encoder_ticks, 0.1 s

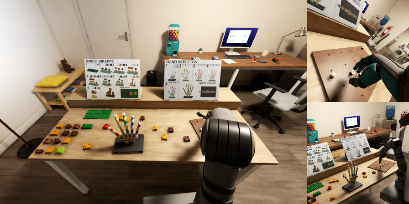R joints -6 16 -35 115 -20 17 55, 468 -230 846, 12 6 -99, 50 -87 1, 24, tips 13 21 105, 20 58 105, 6 58 105. Torso joints 431. Base. Camera 26 152 1415, 78 -6 -62, -7 -100 0
1980,2233,1650,3359,1817,2246,2675,24,13,21,105,20,58,105,6,58,105,431,0,0,2048

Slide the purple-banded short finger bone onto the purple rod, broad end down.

2109,2307,1726,3313,1895,2199,2595,24,13,22,105,20,58,105,6,58,105,431,0,0,2048
